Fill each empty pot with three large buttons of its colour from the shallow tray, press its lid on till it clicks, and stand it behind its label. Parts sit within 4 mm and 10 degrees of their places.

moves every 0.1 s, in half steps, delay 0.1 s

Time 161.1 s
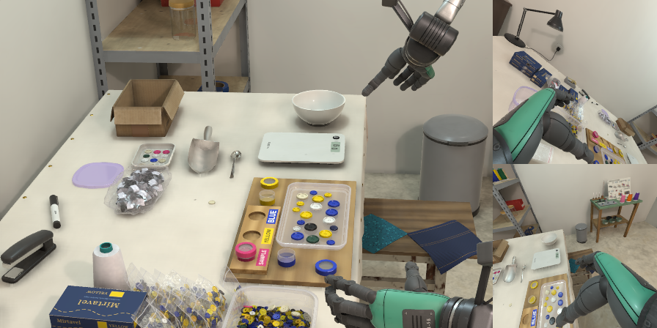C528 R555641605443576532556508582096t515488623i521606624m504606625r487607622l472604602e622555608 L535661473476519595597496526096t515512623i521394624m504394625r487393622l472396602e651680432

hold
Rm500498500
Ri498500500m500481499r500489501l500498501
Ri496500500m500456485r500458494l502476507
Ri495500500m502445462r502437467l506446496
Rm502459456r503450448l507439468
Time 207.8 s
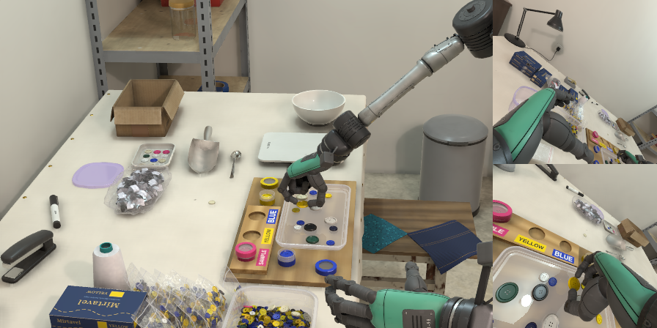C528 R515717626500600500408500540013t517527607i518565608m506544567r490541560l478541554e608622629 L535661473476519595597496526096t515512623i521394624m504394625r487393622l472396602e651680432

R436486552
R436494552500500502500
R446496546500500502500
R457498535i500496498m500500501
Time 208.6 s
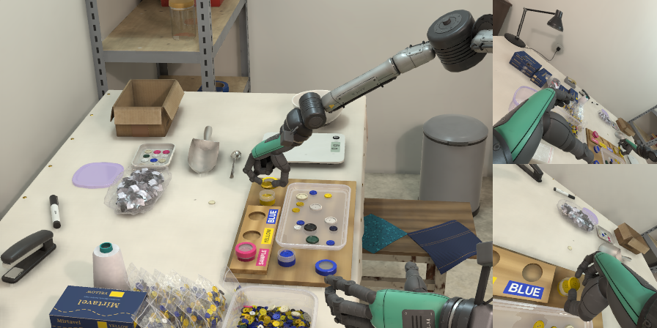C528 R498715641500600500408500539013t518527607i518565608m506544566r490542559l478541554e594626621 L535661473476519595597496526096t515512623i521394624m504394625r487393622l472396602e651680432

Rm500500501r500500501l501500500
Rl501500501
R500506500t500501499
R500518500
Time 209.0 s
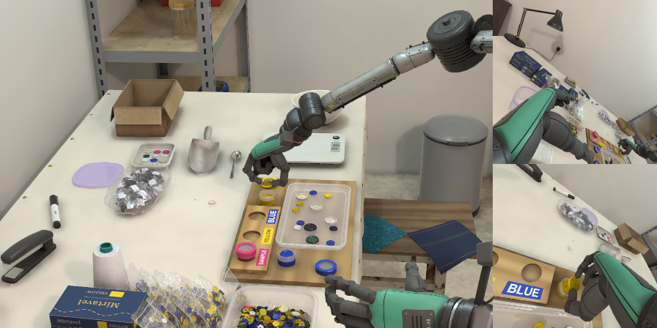C528 R498716641500600500408500539013t517527607i517565608m506544567r490542560l479541554e594627620 L535661473476519595597496526096t515512623i521394624m504394625r487393622l472396602e651680432

R500524500
R500522500
R500514500
R500506500
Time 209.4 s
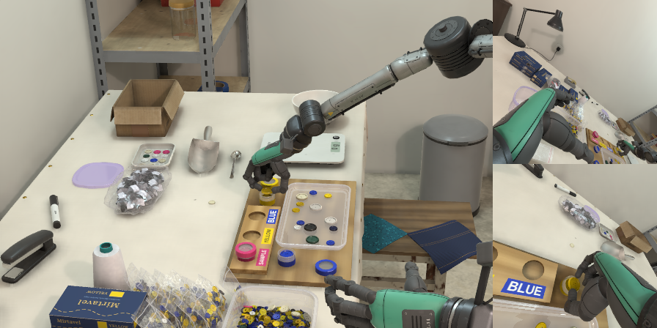C528 R498720641500600500408500539013t517527607i517565608m506544567r490542560l479541554e592629618 L535661473476519595597496526096t515512623i521394624m504394625r487393622l472396602e651680432

R500500500
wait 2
R500500500500502500500i500498499
R500500500500504500500t499500500i500499500
Rt500499500i500501500
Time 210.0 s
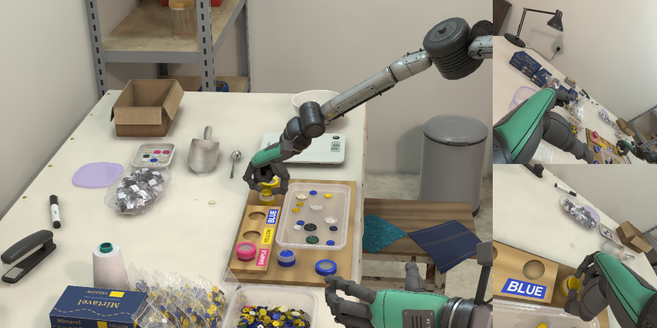C528 R498720641500600500409500541013t517527607i517565608m506544567r490542560l479541554e592629618 L535661473476519595597496526096t515512623i521394624m504394625r487393622l472396602e651680432

Rt500498500i500502500
Rt500497500i500504500
R500498500t499496500i499506500m500500503r500500502l500500502
R500494500500498500500m500500505
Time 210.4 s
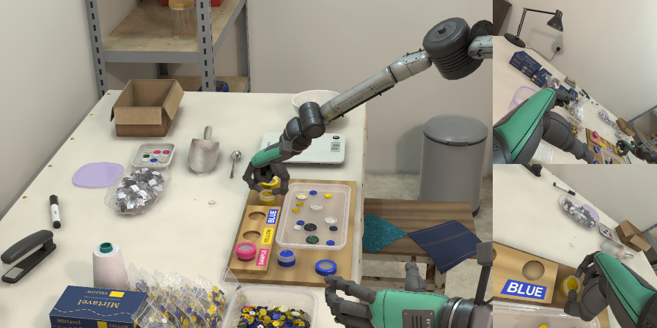C528 R498720640500600500409500541017t517524607i517568608m506544568r490542560l479541554e592629618 L535661473476519595597496526096t515512623i521394624m504394625r487393622l472396602e651680432

R500488500t500499500m500500505
R500480500497504504500r500500502l500500502e507480509
R502472500497514506500i500500499m500500502e510476514
R503466507495524507500r500500502
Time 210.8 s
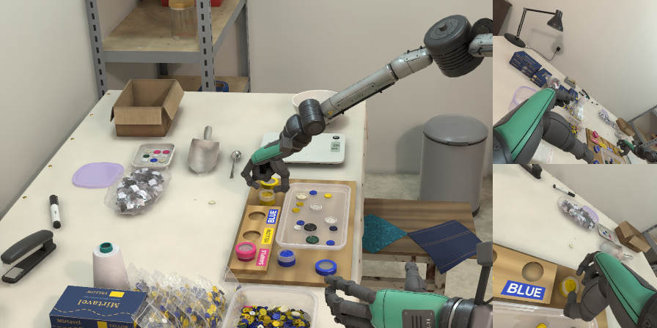C528 R498717641498600499410499543020t517522607i517572608m506544573r490542563l478540557e593626620 L535661473476519595597496526096t515512623i521394624m504394625r487393622l472396602e651680432

R502462513492528509500l500499501
R503466519490530510500r500499501
R504470525492530511500
R503478529492526509500r500499501l501500501
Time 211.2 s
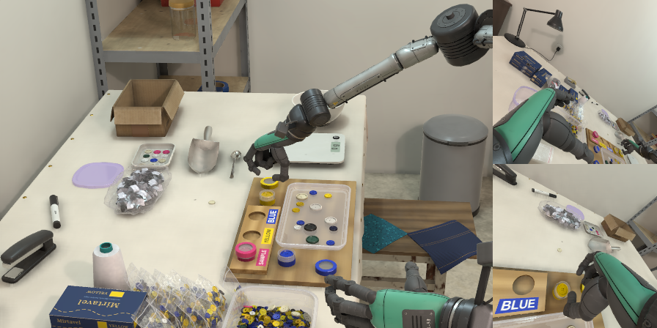C528 R498709644489599494422495563020t517523607i517571607m506544574r490541565l478540558e597623623 L535661473476519595597496526096t515512623i521394624m504394625r487393622l472396602e651680432

R500484524495518507500r500499501l501500501
R501492516497510504500
hold
R500500500
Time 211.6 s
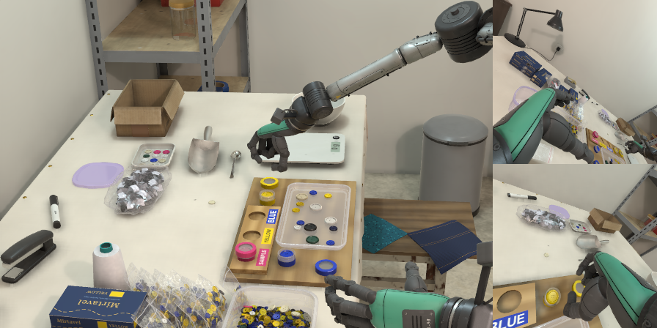C528 R498707648485599493428494570020t517523607i517571607m506544574r490540566l479540559e598623624 L535661473476519595597496526096t515512623i521394624m504394625r487393622l472396602e651680432

R500500498500500500500
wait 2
Ri500500501
Rt500498504i499504506
Rt501489513i498514515
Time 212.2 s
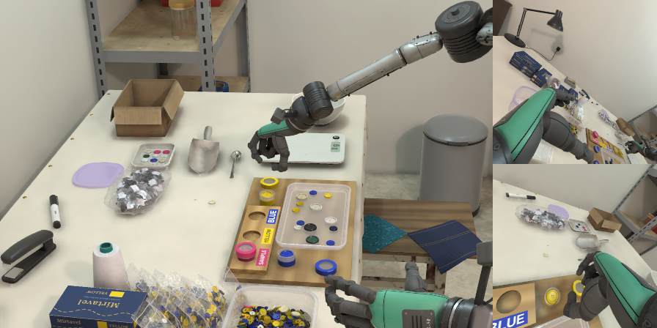C528 R498707648485599493429495570020t517522607i517572608m506544574r490540566l479540559e598623624 L535661473476519595597496526096t515512623i521394624m504394625r487393622l472396602e651680432

Rt500477517i498526516
Rt500470511i500528508
Ri501517501
Rt498489499i501507498
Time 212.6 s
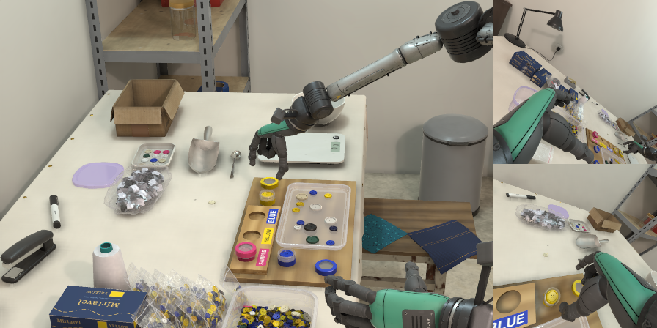C528 R498707648485599493429495570062t517496624i515602625m506544574r490540566l479540559e598623624 L535661473476519595597496526096t515512623i521394624m504394625r487393622l472396602e651680432

Rt498495499
hold
hold
R501502506497508504500t500508501i500497500
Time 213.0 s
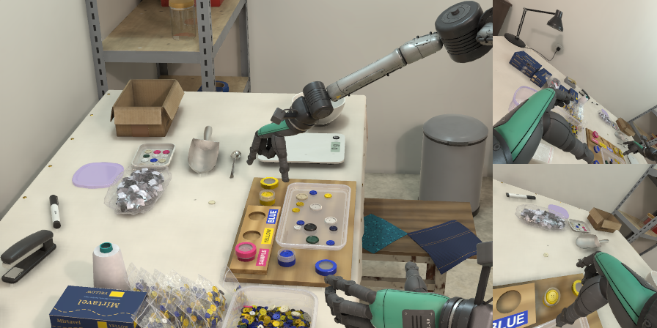C528 R498707648485599493428495570070t515488623i515602625m506544574r490540566l479540559e598623624 L535661473476519595597496526096t515512623i521394624m504394625r487393622l472396602e651680432

R502508513495518507500t500512501i500492500
R503512517492526509500t500511501i500490500
R505516521492530511500t500512500
R505518527492532513500t500513500i500492499
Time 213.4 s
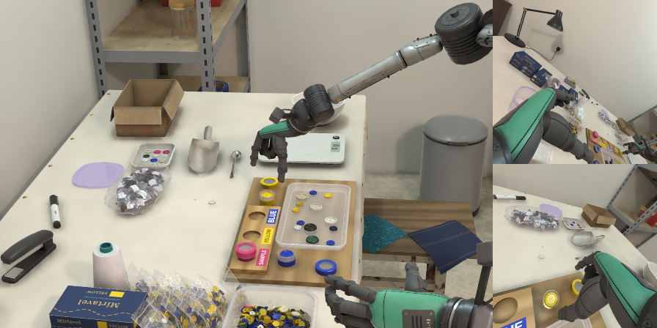C528 R498710651477597491442494581051t515501624i515590626m506544574r490540566l479540559e598625624 L535661473476519595597496526096t515512623i521394624m504394625r487393622l472396602e651680432

R505520529490532512500t500512500i500490500
R505518529490532512500t500503500i500495500
R505518529490534512500t500501500
R505516527492534513500i500499500
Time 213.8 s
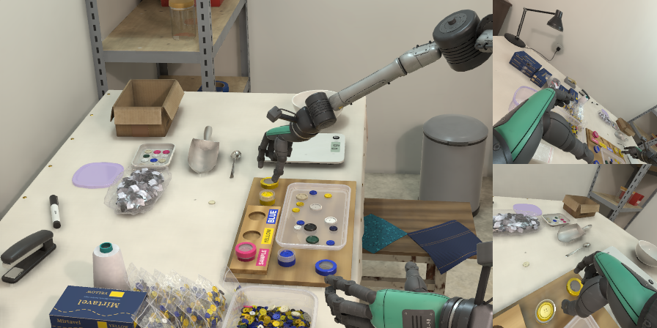C528 R499713656467594490461496592038t515511624i515583625m506544574r490540566l479540559e597628622 L535661473476519595597496526096t515512623i521394624m504394625r487393622l472396602e651680432

R505514521492532511500t500505500i500494500m500500499r500500499l500500499
R504510515492528509500t500501500i500498500m500500501r500500501l500499500
R502506511494522509500t500502500i500498500m500500501r500500501
R501504504i500501500l500500501
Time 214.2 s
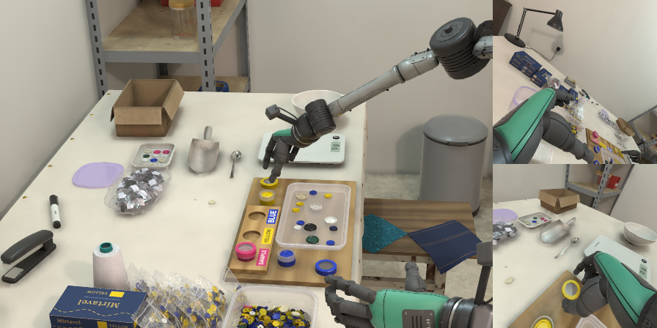C528 R499716661458590493482499598034t515513624i515580626m506544574r490540566l479539559e596631620 L535661473476519595597496526096t515512623i521394624m504394625r487393622l472396602e651680432

R502500502
R500498500500500500500
R500498500
R500500500
R502510500
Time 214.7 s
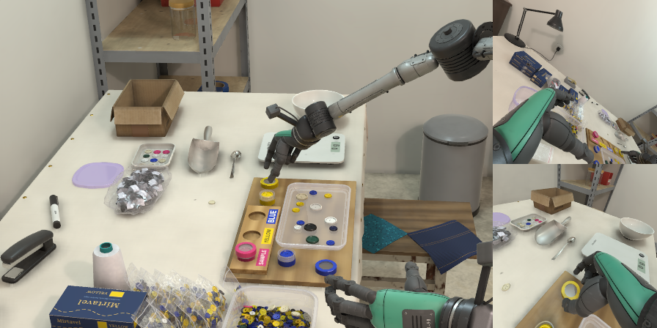C528 R500716661456590494485500599033t515514624i515580626m506544575r490540566l479539560e596631620 L535661473476519595597496526096t515512623i521394624m504394625r487393622l472396602e651680432

R504520501
R502524500
R502522500498500500500
R500518498
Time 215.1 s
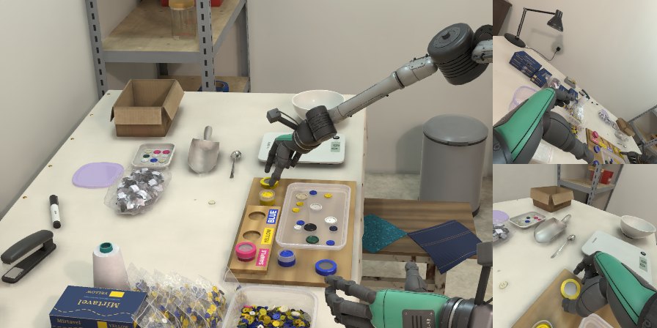C528 R500720661456590493485500599033t515514624i515580626m506544575r490540566l479539560e594634618 L535661473476519595597496526096t515512623i521394624m504394625r487393622l472396602e651680432

R500510500
hold
hold
R502502500500504498500t500503500i500497500
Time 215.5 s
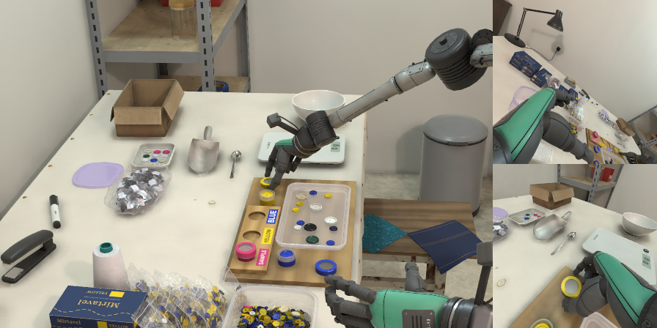C528 R500722661456590493485500599033t515514624i515580625m506544575r490540566l479539560e594635617 L535661473476519595597496526096t515512623i521394624m504394625r487393622l472396602e651680432

Rt500505500i500495500
R500502500500504500500i499495500
Rt500504500i499495500
Rt500504500i499495500
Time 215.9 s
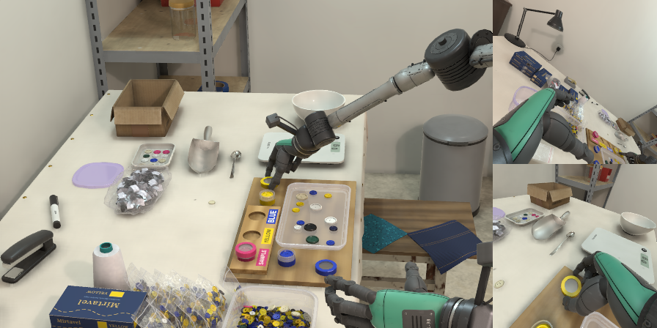C528 R500722662456590495487500599028t515518624i515578626m506544575r490540566l479539560e593635617 L535661473476519595597496526096t515512623i521394624m504394625r487393622l472396602e651680432

Rt500504500i500494500
Rt500504500i500494500
Rt500499500i500496499
Rt500503500i500494499m500500499r500500499l500500499
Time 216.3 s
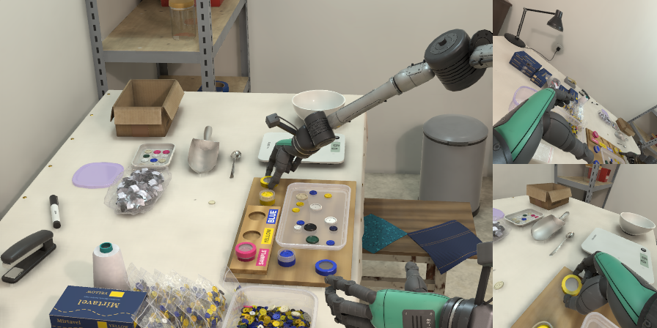C528 R500722662456590495488500599024t515521625i515577626m506544575r490540566l479539560e593635617 L535661473476519595597496526096t515512623i521394624m504394625r487393622l472396602e651680432

R500500498t500508498i500490498m500500497r500500497l500500497
R500492498498496500500t501512498i501487498l501500497
R501482496t501510498i501490498m500500497r500500497
R504468489t500505499i501494499m500500497r500500497l501501498
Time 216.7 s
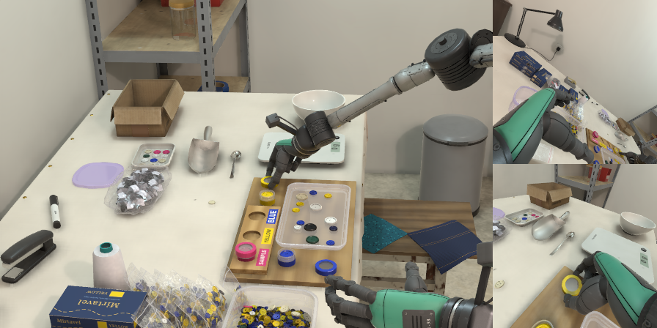C528 R500721661457590493486501599023t515521624i515574625m506544572r490540564l479539557e594633618 L535661473476519595597496526096t515512623i521394624m504394625r487393622l472396602e651680432

R507458473t500504499i501496499m500500497l500500498
R513464445500504500500m500500497r500500497l500500498
R517476424500506500500t500506499i500495499m500500497r500501498l500501498
R517486422500506500500t500508499i500493499m500500497r499501498l500501498
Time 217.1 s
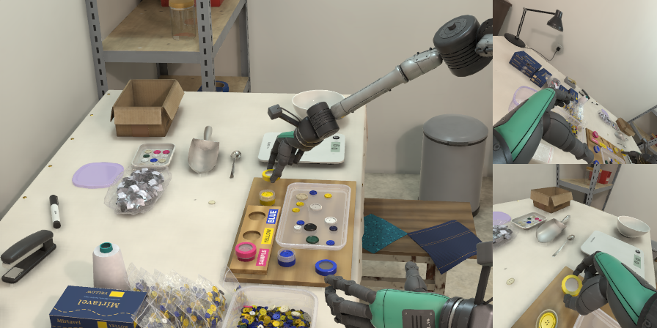C528 R502714653456590494488500599024t515521624i516575625m506544568r491540560l479540555e600628624 L535661473476519595597496526096t515512623i521394624m504394625r487393622l472396602e651680432

R516490432t500509499i500492499m500500497r499501498l500501498
R513494447500504498500t500510498i501491499r500501498
R510496465t501510498i502489499m500501498r500501498l500501498
R505498483498502500500t500509498i501490499m500501498r500501498
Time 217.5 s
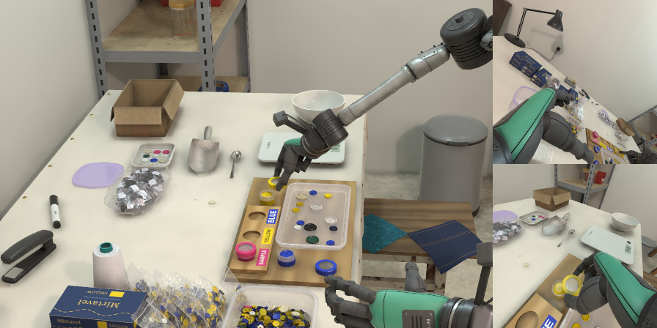C528 R505712639456590497491500600023t515522624i515575625m507544564r490541558l478541552e602627625 L535661473476519595597496526096t515512623i521394624m504394625r487393622l472396602e651680432

R501500494t500505499i500494499
Rt500504499i500495499m500500501r500501500l500500501
Rm500499502r500500502l501499502
R498500502i501496500m500499503
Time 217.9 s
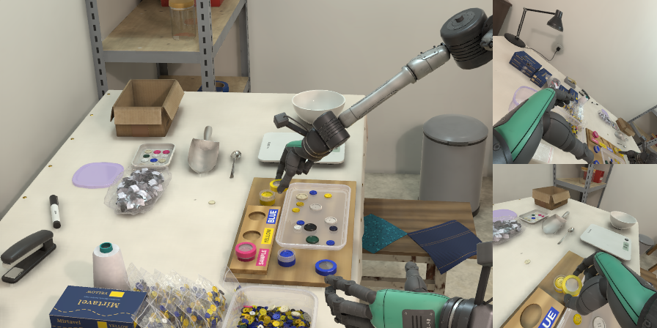C528 R505712638456590496492501600024t515521624i515574625m506545564r490542557l478542552e602627625 L535661473476519595597496526096t515512623i521394624m504394625r487393622l472396602e651680432

R487502504e485498493
R475504504t501507499i501494499
R469506503i501493499m500501500
R471510503t500505500i500495500
